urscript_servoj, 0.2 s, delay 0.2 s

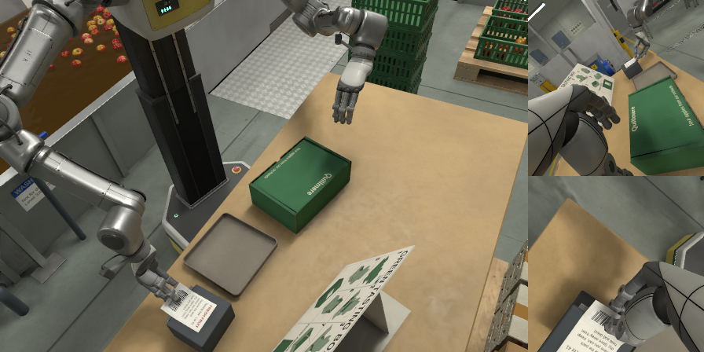R joints 35 70 -75 91 63 -36 -154, 612 -500 884, 78 20 -59, -57 -15 -81, 0, tips 17 42 134, 25 54 135, 6 55 134, -11 52 132. L joints 23 29 -15 109 66 -80 -32, 596 164 1035, 6 -16 -99, -34 92 -17, 69, tips 12 -8 134, 25 -93 135, 6 -94 135, -11 -94 132. Torso joints 916. Base. Camera 1143 -581 1812, -52 41 -75, 69 72 -10
servoj([0.6179, 1.2236, -1.3026, 1.5867, 1.0933, -0.6242, -2.6956]) # right
rq_move(255) # right
set_thumb([0.017, 0.042, 0.134]) # right
set_index([0.025, 0.054, 0.135]) # right
set_middle([0.006, 0.055, 0.134]) # right
set_ring([-0.011, 0.052, 0.132]) # right
servoj([0.3951, 0.5135, -0.2632, 1.9104, 1.1472, -1.3899, -0.5647]) # left
rq_move(85) # left
set_thumb([0.012, -0.008, 0.134]) # left
set_index([0.025, -0.093, 0.135]) # left
set_middle([0.006, -0.094, 0.135]) # left
set_ring([-0.011, -0.094, 0.132]) # left
set_torso([0.916])
set_base([0.000, 0.000, 0.0000])

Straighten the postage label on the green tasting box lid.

servoj([0.6193, 1.2598, -1.2967, 1.6338, 1.0928, -0.6363, -2.6824]) # right
set_thumb([0.018, 0.055, 0.129]) # right
set_index([0.023, 0.046, 0.131]) # right
set_middle([0.006, 0.052, 0.133]) # right
servoj([0.3938, 0.5139, -0.2629, 1.9129, 1.1469, -1.3901, -0.5639]) # left
rq_move(83) # left
set_thumb([0.011, -0.008, 0.134]) # left
set_index([0.025, -0.094, 0.135]) # left
set_base([0.000, 0.000, -0.0003])
